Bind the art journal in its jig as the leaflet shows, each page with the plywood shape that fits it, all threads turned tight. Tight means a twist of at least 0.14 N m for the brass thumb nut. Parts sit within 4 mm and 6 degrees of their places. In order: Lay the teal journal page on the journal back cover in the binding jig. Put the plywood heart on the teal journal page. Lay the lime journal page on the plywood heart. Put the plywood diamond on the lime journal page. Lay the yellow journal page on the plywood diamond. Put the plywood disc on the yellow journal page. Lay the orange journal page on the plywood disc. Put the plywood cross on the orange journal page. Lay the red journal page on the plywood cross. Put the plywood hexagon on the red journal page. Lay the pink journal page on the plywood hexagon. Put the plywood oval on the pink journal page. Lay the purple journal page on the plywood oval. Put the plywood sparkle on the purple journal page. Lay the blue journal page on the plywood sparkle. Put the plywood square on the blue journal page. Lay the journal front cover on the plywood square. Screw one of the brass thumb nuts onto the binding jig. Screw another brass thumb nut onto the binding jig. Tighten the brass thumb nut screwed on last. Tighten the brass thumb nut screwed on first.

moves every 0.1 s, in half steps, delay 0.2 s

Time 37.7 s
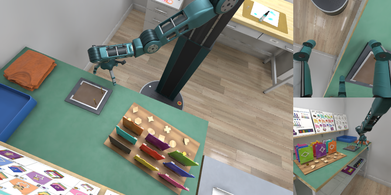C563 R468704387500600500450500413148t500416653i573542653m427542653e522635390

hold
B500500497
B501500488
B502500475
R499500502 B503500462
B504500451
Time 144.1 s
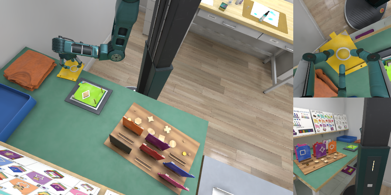C563 R411709402500600500524500403049t500467652i529517652m472516652e480659392

R495494515489506501500t500505500i496497500m504498500
R489488530479512500500t500511500i491495500m509495500
R485488543471516500500t500503499i495497499m504497499
R486492548468516501500t500512496i484491494m516491494
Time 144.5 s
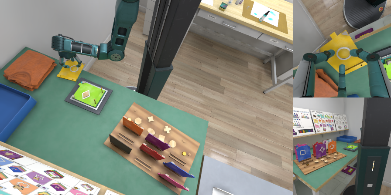C563 R410708404499600493520493402041t500472652i525515652m475514652e479659394

R487496550466516502500t500503500i497499500m502499500
R488502547466516502500i500500502m501500502
R492506541468516503500t500503499i495497499m504497499
R495510536468516503500t500514494i481489490m519489490
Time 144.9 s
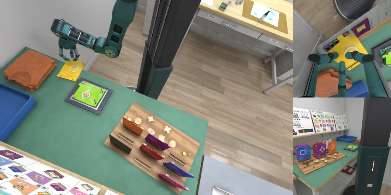C563 R407707414496595470509470405026t500478651i518510651m482511651e474658399

R497514532467516505500t500499501i502501501m498501501
R500516529467516505500
R502516528467516507500t500491504
R505518525467516507500
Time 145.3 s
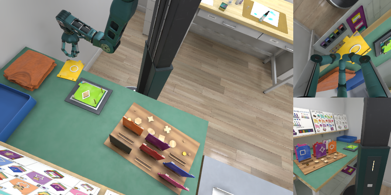C563 R406710420489585448500448414018t500481651i514508651m485508650e471656405

R506518523467516507500
R507516519467516507500
R507516517467518507500
R508516515469518507500
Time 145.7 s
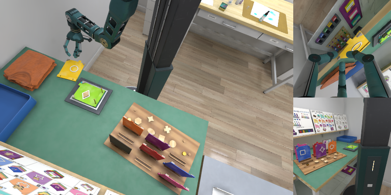C563 R407713424479569431494429430028t500478653i519511652m481511652e471655412

R513514512468518509500
R514512508470518510500
R515512505470520510500
R515512505470520508500
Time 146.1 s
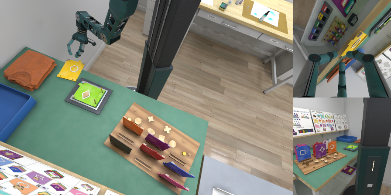C563 R409715426465550421491414450028t500478653i519511652m481511652e472654417

R516510503470522508500
R515510500470522510500
R516510496470522510500
R514508496472522508500
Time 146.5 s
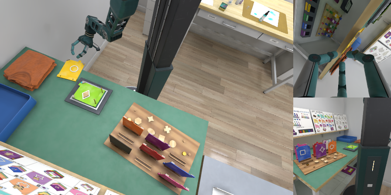C563 R411717427450529418491405471028t500478653i519511652m481511652e474653421

R512506493475520507500
R511506493479518506500
R506504495488512505500
R502502499495506503500
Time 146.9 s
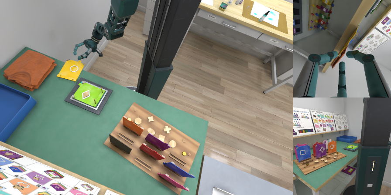C563 R414718426437511423494401491028t500478653i519511652m481511652e476653424

hold
hold
hold
hold
hold
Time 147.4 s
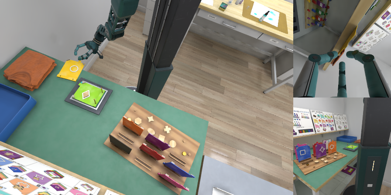C563 R414718426435509424495400493028t500478653i519511652m481511652e476653424

R497500482499498498500
R493502469
R490502457
R491500460t500503500i498499500m502499500
R493500460t500505500i496498500m504498500
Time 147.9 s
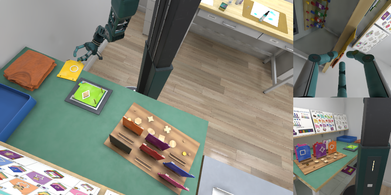C563 R413718420436509424494400493028t500478653i519511652m481511652e477655420

R493500467t500505500
R496500480t500505500i496498500m504498500
Rt500505500i496498500m504498500
Rt500505500i496498500m504498500
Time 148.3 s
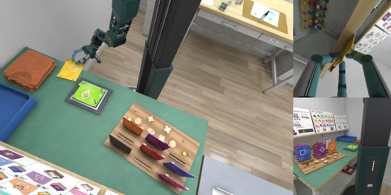C563 R411718414436509424494400493018t500483653i515509652m485509652e479657414

Rt500505500i496497500m504498500
Rt500505500i495497500m504498500
Rt500505500i495497500m504498500
Rt500500499i495497500m504497500
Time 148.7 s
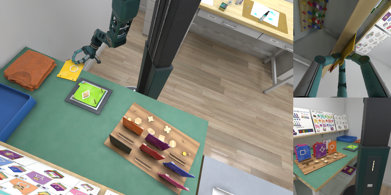C563 R411718414436509424494400493007t500489653i511506653m489506653e479657414

Rt500500499i500500499m505497500
Rm505497499
Rt500507497i492495496m506496496
Rt500517491i479488487m518489486
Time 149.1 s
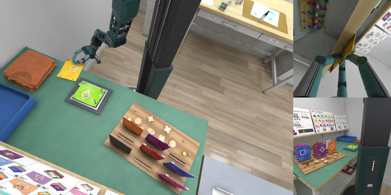C563 R411718414436509424494400493004t500488653i509505652m493504653e479657414

R500498500t500526484i470482476m528484475
R500488500t500527482i469482472m530483472
R500478500
R500470500
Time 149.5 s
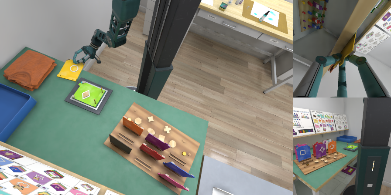C563 R411717414436509424494400493000t500490652i505503651m494503651e480657413

R501468498
R501470498
R500472500
R500482500
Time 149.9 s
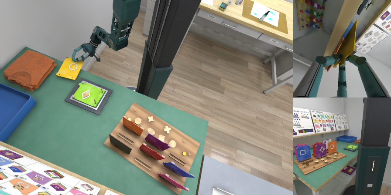C563 R411711413436510424494400493000t500491652i505503651m494503651e482658409

hold
R500500500500500500500
hold
hold
R499486489498490499500
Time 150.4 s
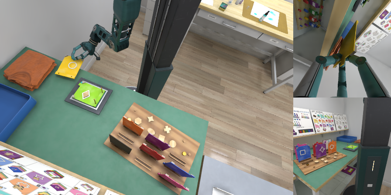C563 R411709413436510424493400493000t500491652i505503651m494503651e483658408

R499474477496478501500
R500466465496468501500
R504468457494464500500
R508472454496462499500
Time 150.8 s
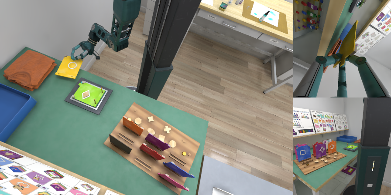C563 R411706410444508418494400494000t500491652i505503651m494503651e481658410

R512476453496460501500
R514478452498460501500
R514478452498462501500
R515480450498462501500
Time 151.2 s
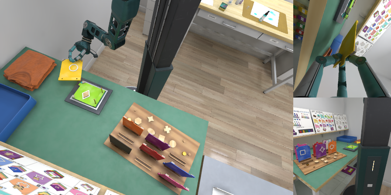C563 R414700400468506405496400495000t500491652i505503651m494503651e476657411

R515482450496462501500
R515482450496462501500
R513482450498462501500
R513484450498460501500
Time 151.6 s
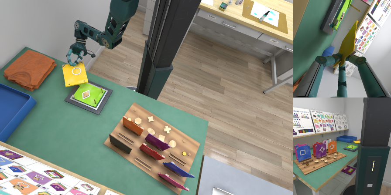C563 R418696390495504400498400496000t500491652i505503651m494503651e471656410

R513486452498462501500
R513488450497462503500
R514488448497462503500
R515490444498462501500
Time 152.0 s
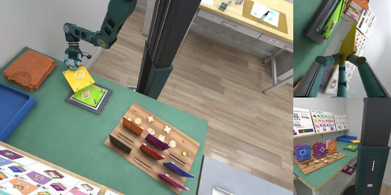C563 R421693380522502403499400498000t500491652i505503651m494503651e464654408

R513490441499462504500
R515494442501462504500
R514496446502464507500
R511500457504470507500
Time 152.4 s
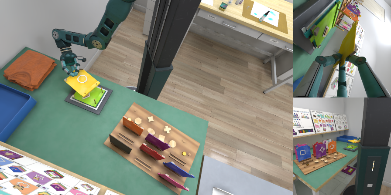C563 R425691368548502412503400499000t500491652i505503651m494503651e458652402

R507500469505476506500
R506500481505484504500
R503500490
hold
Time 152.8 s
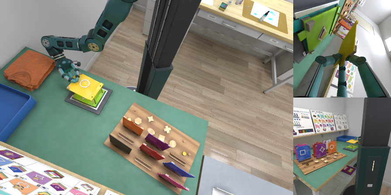C563 R428691360565507425507400497000t500491652i505503651m494503651e454650397

hold
hold
hold
hold
R500508500502498501500
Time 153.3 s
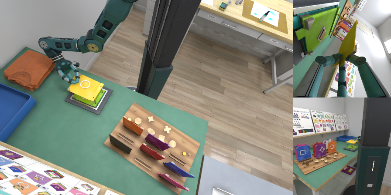C563 R428691359566508425508400496000t500491652i505503651m494503651e454651397

R502514499
R501514498502500501500
R500514500502500501500
R500514500
R500514500501500502500
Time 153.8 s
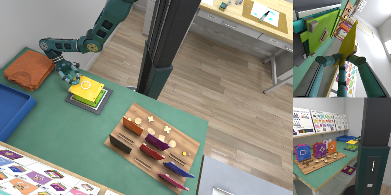C563 R428693359567509426508400495000t500491652i505503651m494503651e454650397

R500510500
hold
hold
hold
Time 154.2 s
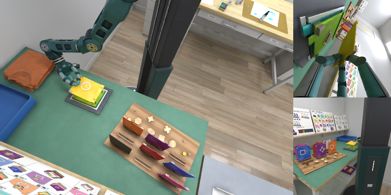C563 R428696359567510426509401495000t500491652i505503651m494503651e453650397

hold
R501498498511502505500t500514492i483490488m516491488
R501498496522504511500t500501500i499500500m501500500
R504506493528502517500t500499500i501500500m499500500
R506516493529500521500t500499500i501501500m499501500
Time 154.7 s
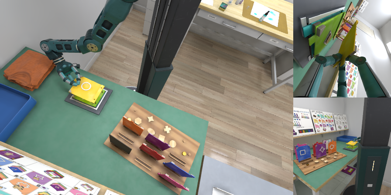C563 R428696359566516426512401489000t500490652i505503651m494503651e457652396

R506522493529500523500t500499499i501501499m499501499
R506524493526500525500t500498499i502501499m498501499
R506524493526500525500t500492499i508505500m492504500
R503522497526500525500t500489499i510506501m489507501
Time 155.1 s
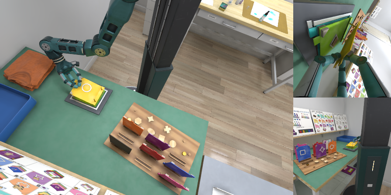C563 R429700358561540431526408469004t500487653i508504652m492505652e465655393

R491514510525500522500
R479506523521500519500t500497501m496503501
R472500529517500513500i502501500
R475498528514500510500t500502500
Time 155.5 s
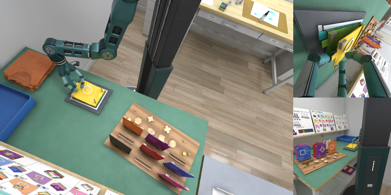C563 R428704359552561441540421454026t500476652i517510652m482511652e470657392

R483498520508500507500
R493500510t500501500
R497500503501500502500t500501500
hold
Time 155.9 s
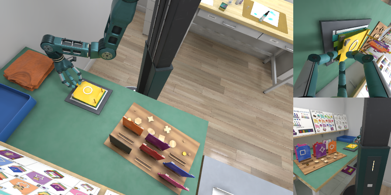C563 R423704364548569446545428448027t500478652i518510652m481511653e469657392

Rt500501500
hold
hold
R498484487496510501500t500494500i506503500m495503500
R497468474491520502500t500488500i510506500m490506500
